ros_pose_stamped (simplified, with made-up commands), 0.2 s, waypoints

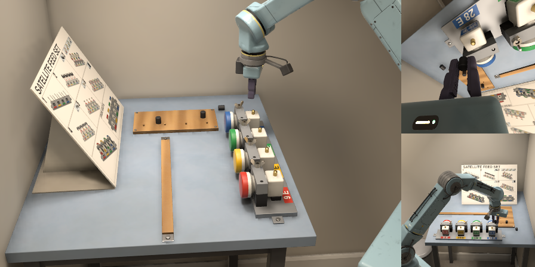R 627 -119 124, 0 0 -100, -41 91 0, 15. Base. Camera -3 929 692, 53 -69 -49, -80 -61 -1
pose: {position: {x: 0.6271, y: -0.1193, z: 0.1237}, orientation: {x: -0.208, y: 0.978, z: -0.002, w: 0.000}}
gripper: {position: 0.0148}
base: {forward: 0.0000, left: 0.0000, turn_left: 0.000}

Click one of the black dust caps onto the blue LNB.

pose: {position: {x: 0.6125, y: -0.1068, z: 0.1057}, orientation: {x: -0.165, y: 0.986, z: -0.002, w: 0.000}}
gripper: {position: 0.0003}
base: {forward: -0.0001, left: 0.0001, turn_left: 0.000}
